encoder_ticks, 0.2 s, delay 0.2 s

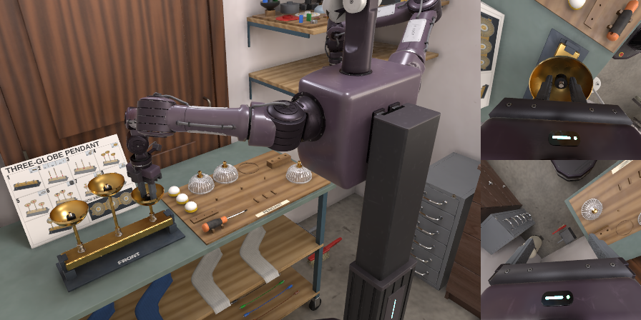R joints -23 130 22 109 -75 32 157, 424 -368 365, -7 -3 -100, 48 88 -6, 110. L joints 103 55 -127 75 -67 14 -136, 525 428 179, -1 -1 -100, -92 -40 1, 34. Torso joints 854. Base. Camera -579 797 933, 72 -49 -49, -58 -81 -4
1787,3523,2297,3291,1194,2416,3830,110,3223,2671,606,2899,1288,2212,503,34,854,0,0,2048

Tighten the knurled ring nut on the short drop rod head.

1787,3523,2297,3291,1194,2416,3830,110,3204,2680,638,2896,1275,2198,646,33,854,0,0,2048
